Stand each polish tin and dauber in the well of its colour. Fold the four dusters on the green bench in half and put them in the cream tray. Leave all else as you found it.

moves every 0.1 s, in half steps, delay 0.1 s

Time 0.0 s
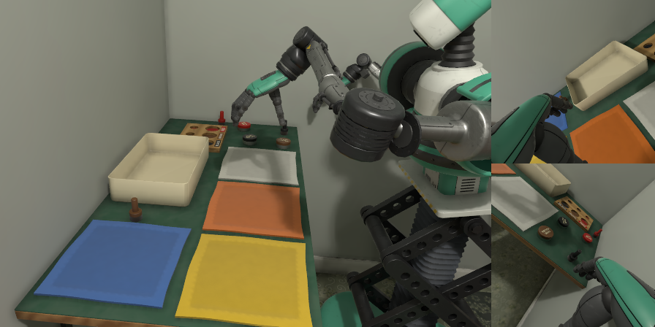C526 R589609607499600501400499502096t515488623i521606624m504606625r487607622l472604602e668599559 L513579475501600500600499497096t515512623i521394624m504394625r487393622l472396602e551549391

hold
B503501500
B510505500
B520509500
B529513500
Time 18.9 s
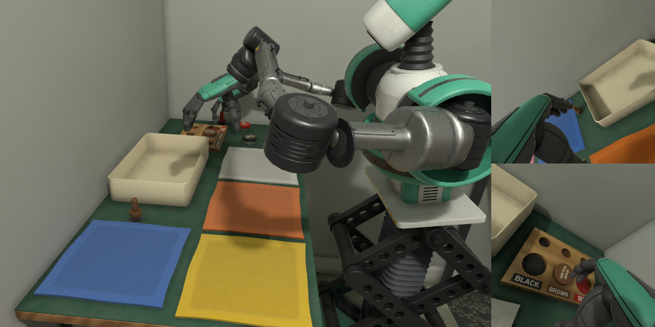C526 R490617583499600500405499532073t515503624i524591625m506591625r490540566l478539559e598588574 L485579463501600500600499497096t515512623i521394624m504394625r487393622l472396602e523549379

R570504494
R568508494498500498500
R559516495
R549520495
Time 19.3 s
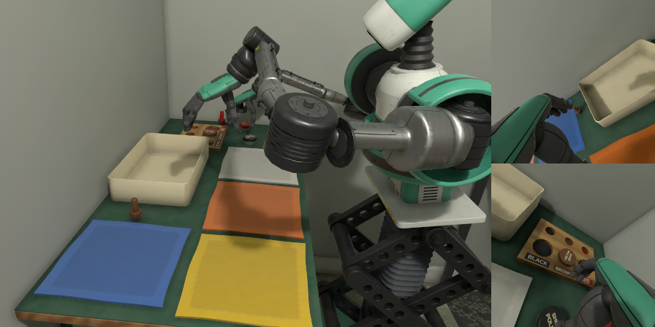C526 R504618582500600500405500532073t515503624i524591625m506591625r490540566l478539559e609595568 L485579463501600500600499497096t515512623i521394624m504394625r487393622l472396602e523549379

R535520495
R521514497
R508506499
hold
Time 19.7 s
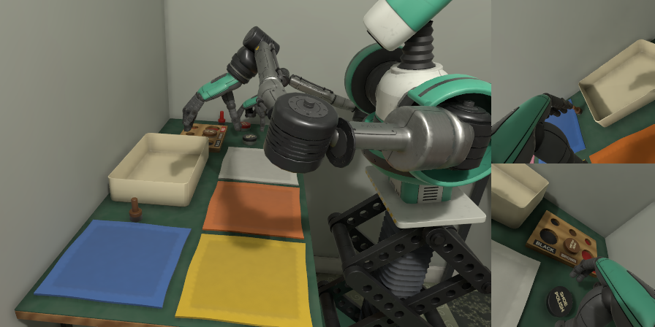C526 R510621581500600500405500532073t515503624i524591625m506591625r490540566l478539559e614598565 L485579463501600500600499497096t515512623i521394624m504394625r487393622l472396602e523549379

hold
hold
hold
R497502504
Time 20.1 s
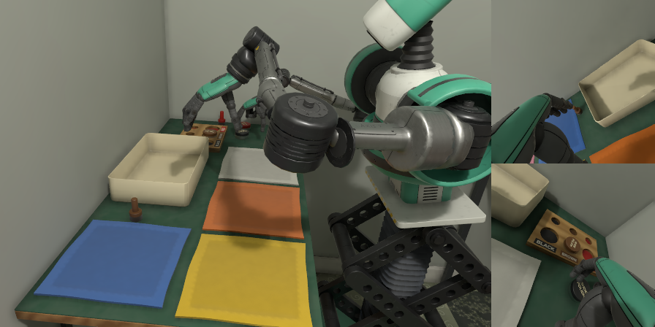C526 R510622581500600500405500532073t515503624i524591625m506591625r490540566l478539559e614598565 L485579463501600500600499497096t515512623i521394624m504394625r487393622l472396602e523549379

R495502509
R489504521
R483506530
R478510537
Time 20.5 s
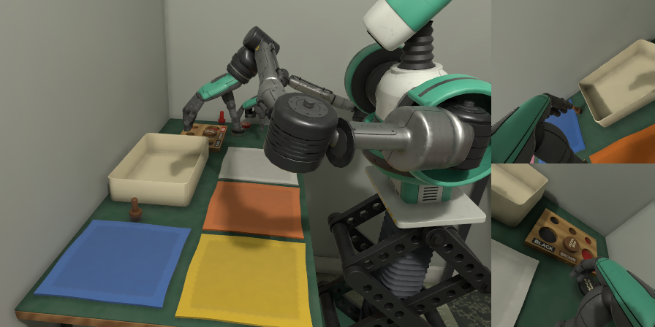C526 R509622584500600500405500532073t515503624i524591625m506591625r490540566l478539559e612597567 L485579463501600500600499497096t515512623i521394624m504394625r487393622l472396602e523549379

R476510541
R476510539
R481508534
R487506522
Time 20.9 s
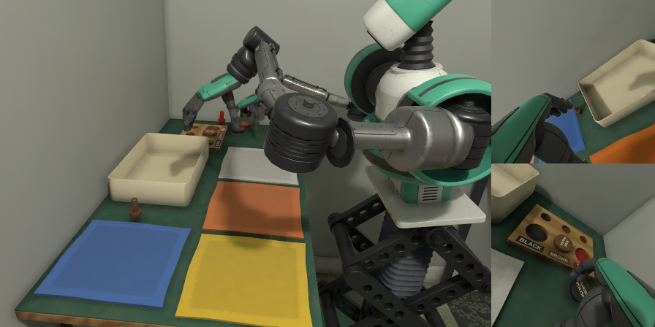C526 R504625592500600500405501532073t515503624i524591625m506591625r490540566l478539559e607594569 L485579463501600500600499497096t515512623i521394624m504394625r487393622l472396602e523549379

R492502513
R497500506
hold
hold
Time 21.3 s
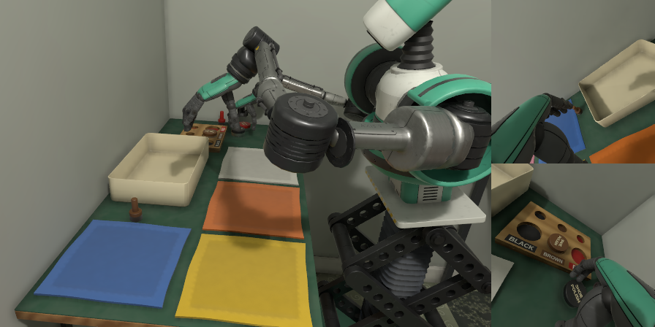C526 R502625595500600500405500532073t515503624i524591625m506591625r490540566l478539559e606594570 L485579463501600500600499497096t515512623i521394624m504394625r487393622l472396602e523549379

R500500502500504500500
R497500506500508500500m500499500
R495500509500514500500
R492500515500518500500t500501500i500499500m500498500
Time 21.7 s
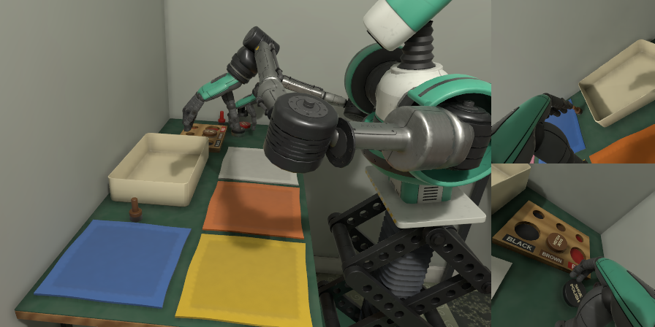C526 R502625596500600500406500535073t515503624i524591625m506591625r490540566l478539559e605594570 L485579463501600500600499497096t515512623i521394624m504394625r487393622l472396602e523549379

R489500519500524502500t500505500i500497500r500500499l501500500
R489498521500526502500t500502500i500498500m500498500r500501500
R489500519502524500500t500504500i500497500m500498500
R491498517502522500500t500499500i499500500m500499500
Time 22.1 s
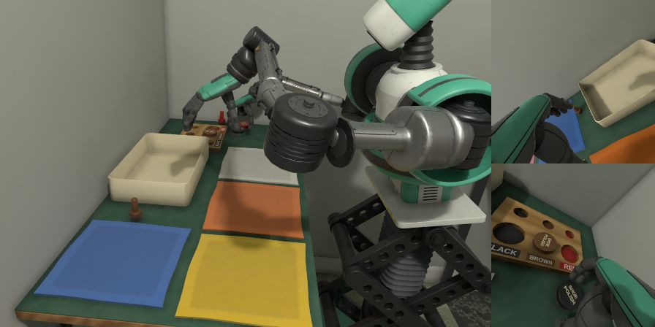C526 R500626599499600499413500550068t515506624i524589625m506589625r490540566l479539559e602594570 L485579463501600500600499497096t515512623i521394624m504394625r487393622l472396602e523549379

R494500511500516500500i500501500e491490507
R497500508500510500500i500501500e495492505
hold
hold
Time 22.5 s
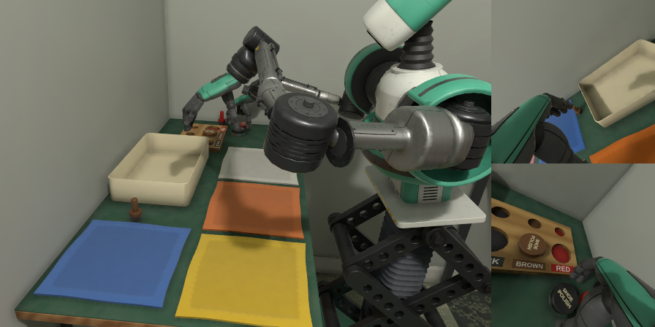C526 R499626601500600500419500559068t515505624i524589625m506588625r490541566l479539559e601592571 L485579463501600500600499497096t515512623i521394624m504394625r487393622l472396602e523549379

hold
hold
R500502500
R500504500
R500510500
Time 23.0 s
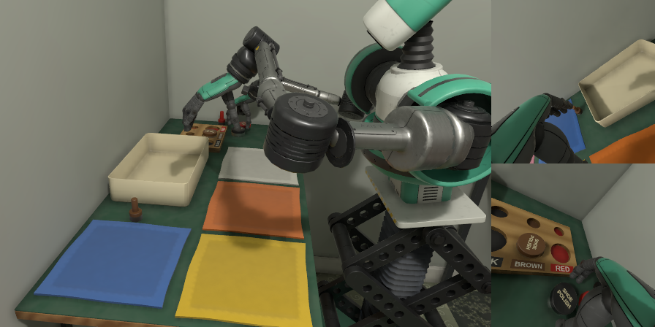C526 R499626602500600500419500559069t515505624i524589625m506588625r490541566l479539559e601593571 L485579463501600500600499497096t515512623i521394624m504394625r487393622l472396602e523549379

R498514498
R498518498
R500518498
R500514500
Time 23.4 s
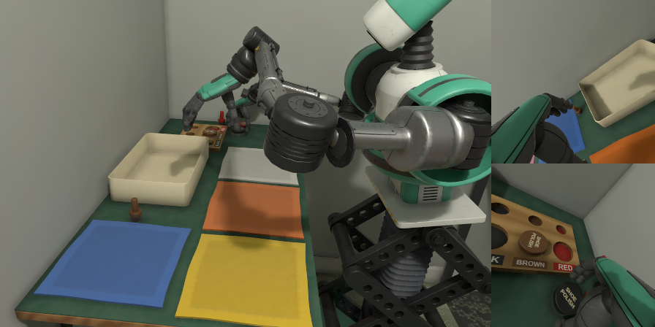C526 R498630601500600500419500559069t515505624i524589625m506588625r490541566l479539559e601594571 L485579463501600500600499497096t515512623i521394624m504394625r487393622l472396602e523549379

R500508500
hold
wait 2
Rt500506500i500494500m500494500
Rt500512500i500488500m500489500
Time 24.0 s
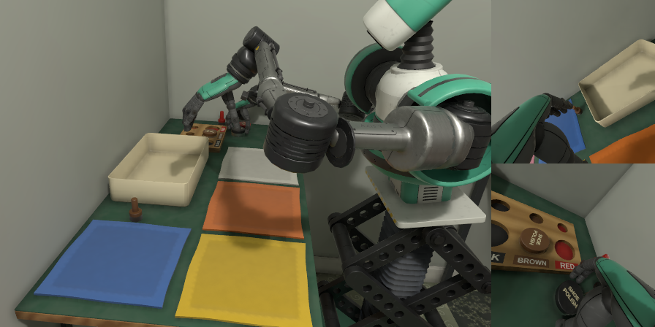C526 R498631601500600500419500559068t515505624i524588625m506588625r490541566l479539559e601594570 L485579463501600500600499497096t515512623i521394624m504394625r487393622l472396602e523549379

Rt500512500i500488500m500488500
Rt500501500i500501500m500500499
Rt500505500i500501500m500500499r500500498l500500499
Rt501512499i499497500m500497499r500500497l500500497
Rt501515498i499494499m500494499
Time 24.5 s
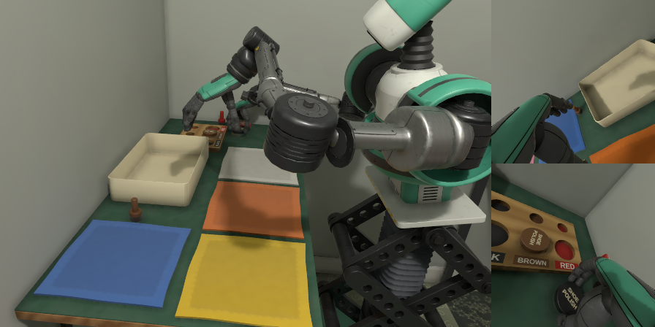C526 R498631601500600500419500559052t515514625i524581625m506581625r490541565l479539558e601594570 L485579463501600500600499497096t515512623i521394624m504394625r487393622l472396602e523549379

Rt501512498i499494499m500493498r500500497l501500498
Rt500516497i500489499m500488498r500500497l501501498
Rl500501498
Rr500500497l500500498
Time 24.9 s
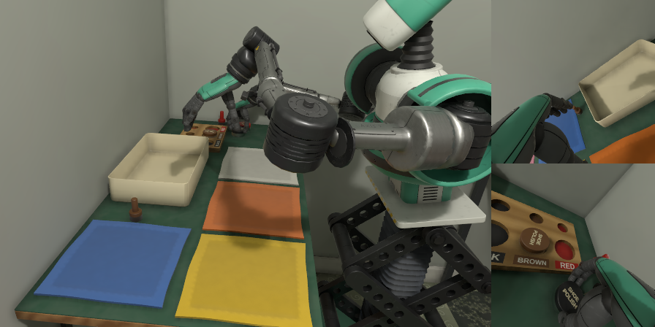C526 R498631601500600500419500559049t515515624i524578625m506580625r491541561l479540555e601594570 L485579463501600500600499497096t515512623i521394624m504394625r487393622l472396602e523549379

Rt501518497i499492499m500491498l500500498
Rr499500497l500501498
R500496500
R500488498
